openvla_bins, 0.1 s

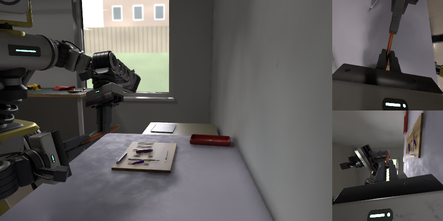R -210 79 629, 51 -25 82, 20 96 17, 8. L -174 53 686, 6 96 -27, -81 20 55, 11. Base. Camera 334, 0 -98 -19

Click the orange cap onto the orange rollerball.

128 128 128 128 128 128 1 128 128 128 128 128 128 0 128 128 128
